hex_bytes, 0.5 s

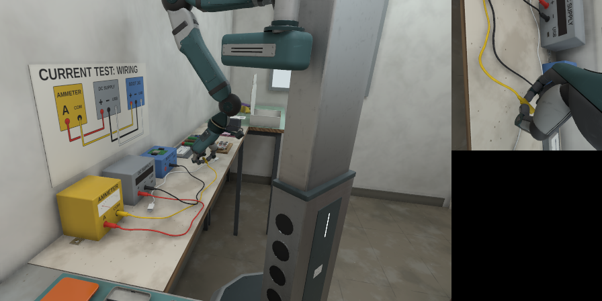R -61 365 906, 6 90 43, -88 25 -40, 1, tips 17 35 106, 19 56 108, 7 45 65. Base. Camera 412, 1 33 94, 100 -4 0

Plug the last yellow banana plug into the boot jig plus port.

7DA96179683A6923DBFFF800800800800800800800800800800800800
